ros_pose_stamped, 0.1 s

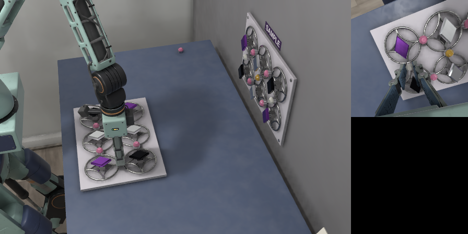R 362 -127 50, 0 1 -100, 7 100 1, 20. Base. Camera 339 -1037 1010, 15 73 -67, 98 -22 -1
pose: {position: {x: 0.3623, y: -0.1266, z: 0.0504}, orientation: {x: -0.033, y: -0.999, z: -0.003, w: 0.000}}
gripper: {position: 0.0199}
base: {forward: 0.0000, left: 0.0000, turn_left: 0.000}

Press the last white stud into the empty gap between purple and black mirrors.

pose: {position: {x: 0.3633, y: -0.1268, z: 0.0474}, orientation: {x: -0.033, y: -0.999, z: -0.003, w: 0.000}}
gripper: {position: 0.0104}
base: {forward: -0.0002, left: -0.0002, turn_left: 0.000}
